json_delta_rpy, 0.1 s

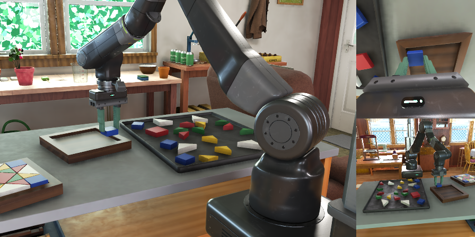R 645 185 936, 0 0 -100, -19 98 0, 40. Base. Camera -445 547 1278, 84 -47 -26, -48 -87 2

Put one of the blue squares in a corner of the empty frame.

{"arm": {"rotation": {"roll": 0.0, "pitch": 0.0, "yaw": 0.2}, "grip": 0.32}}
